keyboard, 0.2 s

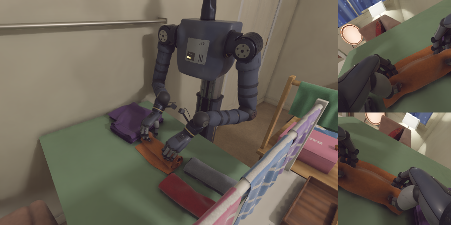R -73 601 715, 7 96 -26, -76 -11 -64, 22, tips 16 31 123, 21 67 125, 4 70 124, -13 67 122, -28 69 109. L 17 600 607, -24 96 11, 76 12 64, 23, tips 16 -31 123, 21 -68 124, 4 -71 124, -13 -68 122, -28 -70 109. Base. Camera 1441, 1 53 85, 100 -3 0

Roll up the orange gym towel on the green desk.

R> d15 r1 w15 z2 thumb 0 -2 1 middle 0 -2 1 ring 0 -2 0 little 0 -2 0 L> d15 f1 w16 z2 thumb 0 1 1 index 0 0 1 ring 0 1 0 little 0 3 0
